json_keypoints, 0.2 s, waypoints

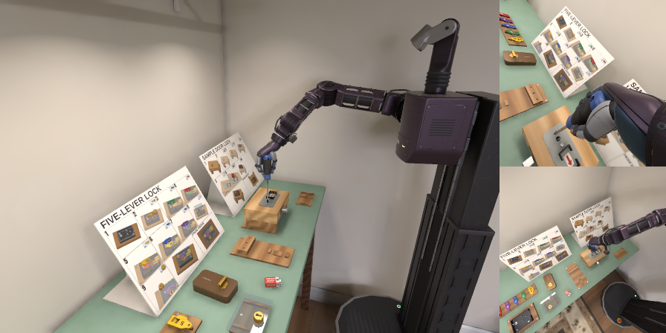R 592 30 239, -5 10 -99, 96 27 -2, 21, tips 11 20 104, 19 53 105, 6 53 105, -8 36 47, -18 35 43. Base. Camera 479 1021 652, 16 -92 -37, -99 -17 -2
{"arm": {"points": [598.9, 17.5, 357.9, 572.8, 24.3, 239.2, 612.1, 35.3, 238.2], "thumb": [11.3, 19.7, 104.2], "index": [19.3, 53.2, 104.7], "middle": [5.8, 53.1, 104.8], "ring": [-8.2, 35.8, 47.2], "little": [-18.1, 34.9, 42.9]}, "base": [0.0, 0.0, 0.000]}

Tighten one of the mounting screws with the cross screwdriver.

{"arm": {"points": [603.1, 20.2, 360.3, 583.3, 23.0, 241.3, 604.2, 38.2, 241.0], "thumb": [12.5, 36.4, 100.0], "index": [18.0, 43.3, 101.2], "middle": [5.3, 44.3, 101.0], "ring": [-8.3, 35.1, 46.8], "little": [-17.5, 34.1, 43.5]}, "base": [0.1, 0.1, 0.000]}
